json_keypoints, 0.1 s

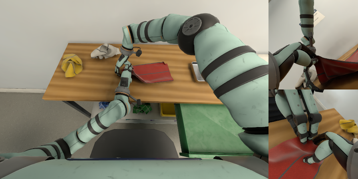R 489 44 874, -14 -32 -94, -31 91 -27, 59, tips 12 4 104, 18 74 105, 3 77 105. L 456 20 937, 86 -16 -49, -50 1 -87, 0, tips 14 -37 103, 17 -49 105, 3 -47 104. Base. Head 0 55. Camera 125 1 1356, 47 0 -88, 0 -100 0
{"right": {"points": [506.2, 82.6, 986.6, 501.5, 8.1, 884.7, 477.4, 80.2, 863.7], "thumb": [12.5, 4.1, 104.5], "index": [18.0, 74.0, 105.1], "middle": [3.4, 77.3, 105.1]}, "left": {"points": [353.0, 39.0, 996.3, 450.7, 19.9, 928.6, 460.6, 19.7, 946.0], "thumb": [13.8, -36.7, 102.5], "index": [17.1, -48.7, 104.7], "middle": [3.3, -47.1, 104.0]}, "base": [0.0, 0.0, 0.000], "head": [-0.002, 0.959]}

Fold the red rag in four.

{"right": {"points": [506.3, 71.3, 985.8, 501.2, -3.8, 884.3, 476.9, 68.8, 862.9], "thumb": [12.5, 4.3, 104.4], "index": [17.9, 73.5, 105.1], "middle": [3.5, 78.3, 105.4]}, "left": {"points": [353.1, 38.7, 996.4, 450.8, 19.6, 928.6, 460.7, 19.4, 946.0], "thumb": [14.0, -43.2, 100.2], "index": [17.4, -41.6, 102.5], "middle": [3.6, -45.5, 103.3]}}
